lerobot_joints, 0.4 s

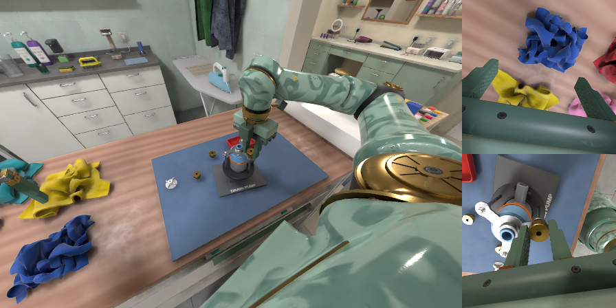R joints 79 74 -62 133 -131 126 97, 351 -312 180, 0 0 -100, -99 -11 0, 27. L joints 108 41 -95 91 135 -112 87, 525 222 206, 0 0 -100, 0 100 0, 110. Torso joints 326. Base. Head -40 46. Camera 133 -51 514, 54 -44 -72, -64 -77 0
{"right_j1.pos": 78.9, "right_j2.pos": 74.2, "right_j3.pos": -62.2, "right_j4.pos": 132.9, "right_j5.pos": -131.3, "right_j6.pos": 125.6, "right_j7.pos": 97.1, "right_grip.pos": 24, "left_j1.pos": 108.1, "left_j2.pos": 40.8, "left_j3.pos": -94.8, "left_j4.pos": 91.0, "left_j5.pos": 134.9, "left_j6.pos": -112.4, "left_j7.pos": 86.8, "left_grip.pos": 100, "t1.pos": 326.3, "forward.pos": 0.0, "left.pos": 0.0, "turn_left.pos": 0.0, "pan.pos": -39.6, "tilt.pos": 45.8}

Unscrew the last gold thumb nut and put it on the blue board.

{"right_j1.pos": 83.4, "right_j2.pos": 74.8, "right_j3.pos": -67.3, "right_j4.pos": 133.0, "right_j5.pos": -129.3, "right_j6.pos": 123.1, "right_j7.pos": 47.5, "right_grip.pos": 0, "left_j1.pos": 108.1, "left_j2.pos": 40.8, "left_j3.pos": -94.8, "left_j4.pos": 91.0, "left_j5.pos": 134.9, "left_j6.pos": -112.4, "left_j7.pos": 86.7, "left_grip.pos": 100, "t1.pos": 326.2, "forward.pos": 0.0, "left.pos": 0.0, "turn_left.pos": 0.0, "pan.pos": -39.6, "tilt.pos": 45.8}
